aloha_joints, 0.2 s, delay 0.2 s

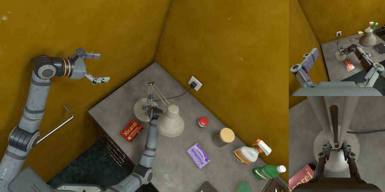R joints 37 41 83 46 -88 -13, 645 -443 959, 56 9 -82, 16 -99 0, 33. L joints 113 -21 35 45 -85 -18, 583 -185 1453, 37 -83 -42, -91 -41 0, 106. Torso joints 641. Camera 84 -253 2197, 46 -12 -88, 2 -99 14
[1.978, -0.367, 0.607, 0.792, -1.490, -0.319, 1.00, 0.648, 0.719, 1.443, 0.805, -1.531, -0.226, 0.31, 0.641]

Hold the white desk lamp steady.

[1.971, -0.365, 0.620, 0.791, -1.496, -0.316, 1.00, 0.652, 0.548, 1.559, 0.429, -1.609, 0.158, 0.00, 0.641]
